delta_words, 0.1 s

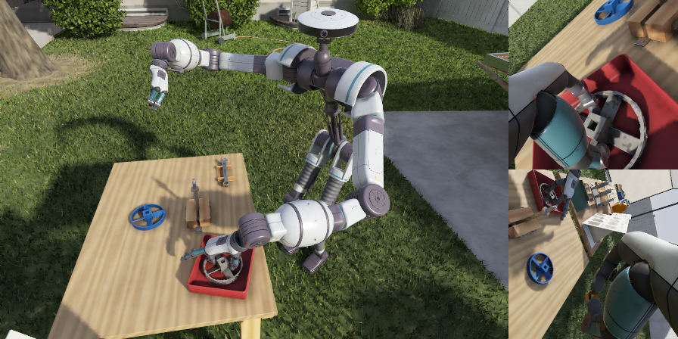R -434 545 1173, -50 82 -28, 38 -9 -92, 5, tips 24 39 133, 28 72 136, 9 56 78. L -107 886 648, 0 100 1, 98 0 -18, 96, tips 23 -23 151, 34 -90 154, 6 -189 126. Base. Camera 1786, 0 59 81, 100 -1 0

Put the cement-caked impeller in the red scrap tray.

R right 0 close 5t501509496i501491495m500500500 L down 5 close 1t502500503i499497501m500500500 B500500500
